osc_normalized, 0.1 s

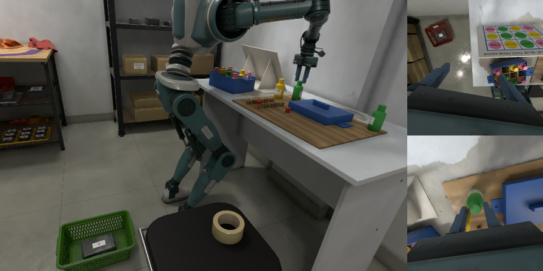R 519 -199 868, 0 1 -100, 5 -100 -1, 37. L 483 351 1108, 1 0 -100, -26 -97 0, 110. Base. Camera -477 -1136 1119, 40 81 -43, 91 -41 7

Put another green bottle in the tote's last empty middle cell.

[0.001, -0.001, -0.008, 0.000, 0.000, 0.000, 0.69, 0.000, 0.000, 0.000, 0.000, 0.000, 0.000, -1.00, 0.000, 0.000, 0.000]
